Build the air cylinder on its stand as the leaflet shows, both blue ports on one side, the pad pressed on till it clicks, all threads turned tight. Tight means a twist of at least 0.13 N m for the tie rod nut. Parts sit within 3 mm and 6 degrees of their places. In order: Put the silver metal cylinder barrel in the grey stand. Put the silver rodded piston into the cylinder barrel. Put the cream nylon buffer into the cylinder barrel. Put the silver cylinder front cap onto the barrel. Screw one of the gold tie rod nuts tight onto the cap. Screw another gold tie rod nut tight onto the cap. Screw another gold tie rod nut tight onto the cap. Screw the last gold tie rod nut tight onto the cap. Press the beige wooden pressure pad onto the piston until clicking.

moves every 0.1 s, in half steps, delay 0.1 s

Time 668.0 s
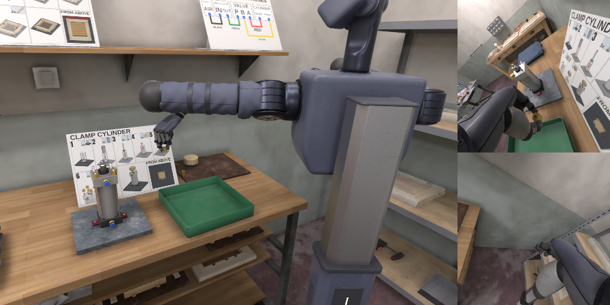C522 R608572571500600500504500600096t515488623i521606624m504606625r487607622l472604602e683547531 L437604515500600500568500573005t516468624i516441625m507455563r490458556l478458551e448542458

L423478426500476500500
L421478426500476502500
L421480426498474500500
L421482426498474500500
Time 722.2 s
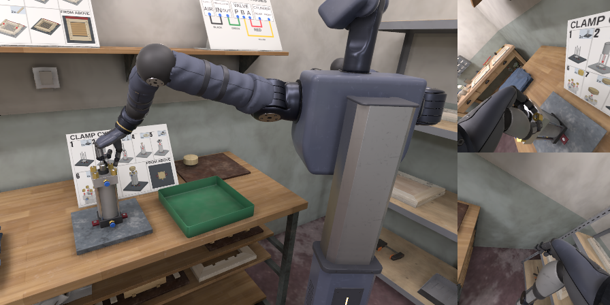C522 R608572571500600500504500600096t515488623i521606624m504606625r487607622l472604602e683547531 L401606477499600499597501524006t515468624i515439625m506457574r490460566l478461560e459517422

Lt504465483i506531484
Lt504466484i506530485m500500497r500500497l501499497
L502506498502504498500i506529485m500500497
L502506498502522498500m500500497r500500497l501499498
L502506498502542498500m500500497r500500497l500500498
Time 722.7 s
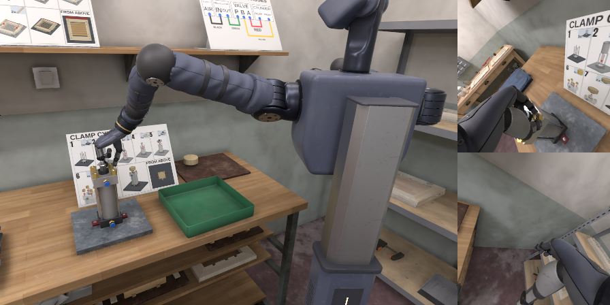C522 R608572571500600500504500600096t515488623i521606624m504606625r487607622l472604602e683547531 L401606477500600499598500521003t516466624i516441625m506456570r490459562l479460556e459517422

L500506498502552500500
L500506498502556500500t501467484m500500497r500499497l500500498
L500506500500556498500e515490479
L500506502500552498500t497468485m500500497r500499497l500499498
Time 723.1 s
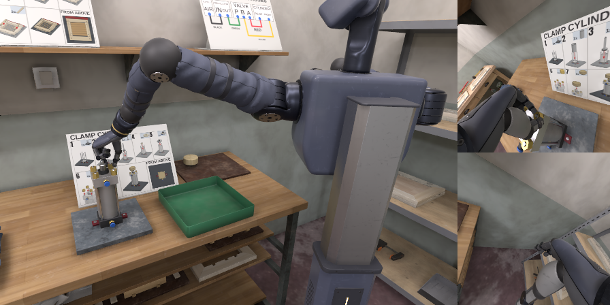C522 R608571570500600500504500600096t515488623i521606624m504606625r487607622l472604602e683547531 L401606477500600499599500484002t522465624i516440625m506456566r490459559l479460553e463514417

L502506502502534500500
Lt492469485i506530484m500499498r500499498l500499499
hold
hold
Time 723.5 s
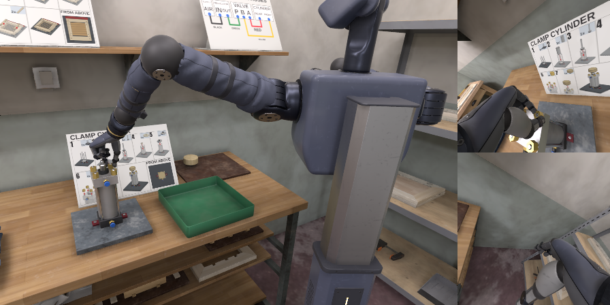C522 R608572570500600500504500600096t515488623i521606624m504606625r487607622l472604602e683547531 L401606476500600500594500466002t524464623i516440625m507455563r490458556l478459551e465513416

L502504506t495484495i503517494
L502500506t501500500i500501500m500501501r500501500
L502488506t500501500i500499500
L500474504t500502500i500498500
L498470500500494500500t499503499i500498499
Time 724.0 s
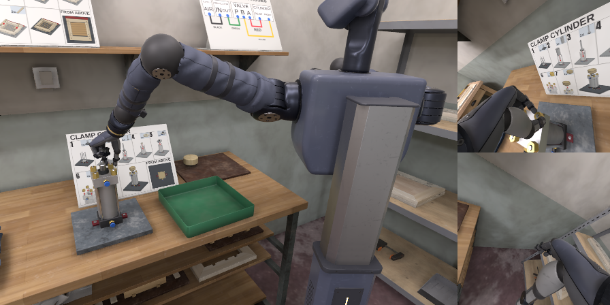C522 R608572570500600500504500600096t515488623i521606624m504606625r487607622l472604602e683547531 L401604477500600500594500465004t525466624i515437625m507456564r490459557l478459551e465512416

L496478496500482500500t497506500i500497500m500500502r500501502l500500502
L490482494500468500500t494506500i500497500m500502504r500500504l500500503
L486484493500458500500t493504501m500500507r500501503l500501503
R496500500 L482486491500448500500t494502501m500500505r500500506l501503504
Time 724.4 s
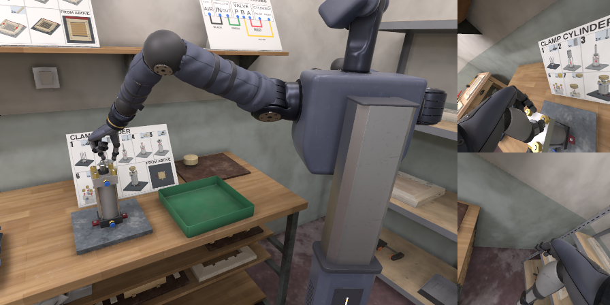C522 R608571571500600500504500600096t515488623i521606624m504606625r487607622l472604602e683547531 L399599476500600500598500483011t521471624i516435625m507457567r490459559l478459554e466510416

L480488491500440500500i499499501m500500503l501502503
R502502500 L480486491498438500500t498501500m500500502r500500504l501501503
L482488491498440500500m500500502r500500502
R502500500 L481490489500440500500m500500502l500500502
